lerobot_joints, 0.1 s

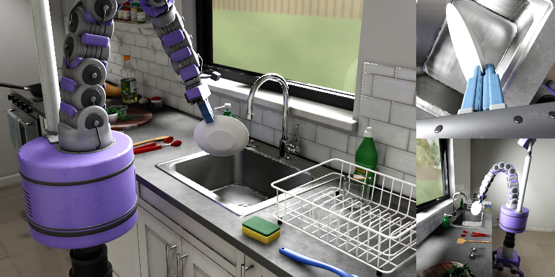R joints -11 5 6 33 -63 11 -74, 460 -18 1148, 28 -28 -92, -70 -71 0, 4. Torso joints 229. Base. Camera -285 -1357 1613, 46 83 -33, 87 -49 -2
{"j1.pos": -10.7, "j2.pos": 4.7, "j3.pos": 5.8, "j4.pos": 33.4, "j5.pos": -63.5, "j6.pos": 10.9, "j7.pos": -73.6, "grip.pos": 4, "t1.pos": 229.1, "forward.pos": 0.0, "left.pos": 0.0, "turn_left.pos": 0.0}

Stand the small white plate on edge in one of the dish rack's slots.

{"j1.pos": -5.1, "j2.pos": 4.1, "j3.pos": 8.0, "j4.pos": 33.0, "j5.pos": -68.8, "j6.pos": 12.5, "j7.pos": -85.2, "grip.pos": 0, "t1.pos": 227.6, "forward.pos": 0.1, "left.pos": 0.0, "turn_left.pos": 0.0}
